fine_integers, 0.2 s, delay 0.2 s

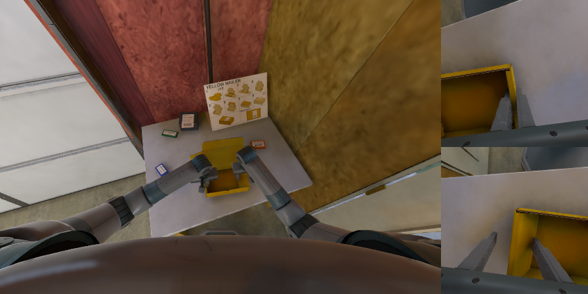R 474 -140 42, 5 -12 -99, -13 98 -12, 76. L 432 81 30, 3 2 -100, -15 99 1, 9. Base. Head 0 57. Camera 123 0 893, 54 0 -84, 0 -100 0
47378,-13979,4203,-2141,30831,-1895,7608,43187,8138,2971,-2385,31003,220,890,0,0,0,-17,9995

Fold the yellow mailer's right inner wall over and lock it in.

47556,-14374,3896,-2575,30710,-2646,1038,43068,8222,2691,-2223,31020,358,635,17,9,1,-11,9990
